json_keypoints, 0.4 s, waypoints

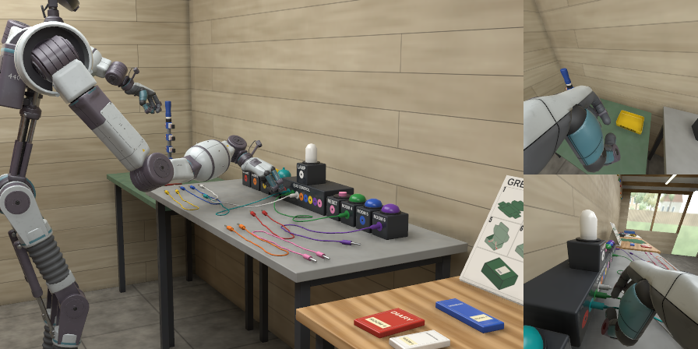R 825 -223 45, 46 -22 -86, -10 -97 20, 11, tips 24 37 133, 25 83 137, 9 54 93. L 586 526 302, 31 -35 -88, -76 -65 0, 10, tips 25 -36 133, 26 -80 136, 8 -54 93. Base. Camera -346 -2400 553, 44 88 -17, 89 -45 -1
{"right": {"points": [769.1, -195.9, 148.1, 826.3, -207.5, 42.1, 823.3, -237.8, 48.3], "thumb": [24.4, 37.0, 133.1], "index": [25.4, 82.7, 136.8], "middle": [8.6, 54.4, 92.7]}, "left": {"points": [549.4, 568.3, 408.2, 574.7, 516.1, 302.1, 597.6, 535.7, 302.2], "thumb": [24.5, -36.5, 132.8], "index": [25.9, -79.8, 135.7], "middle": [8.0, -54.2, 92.7]}, "base": [0.0, 0.0, 0.000]}

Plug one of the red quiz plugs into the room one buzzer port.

{"right": {"points": [718.0, -196.9, 190.0, 775.8, -202.9, 83.9, 772.9, -232.4, 88.3], "thumb": [24.7, 36.2, 132.9], "index": [26.4, 79.7, 135.8], "middle": [8.6, 54.0, 93.4]}, "left": {"points": [548.9, 568.3, 408.5, 574.2, 516.2, 302.4, 597.1, 535.7, 302.5], "thumb": [24.5, -36.4, 132.8], "index": [25.5, -80.0, 135.8], "middle": [8.0, -54.2, 92.6]}}
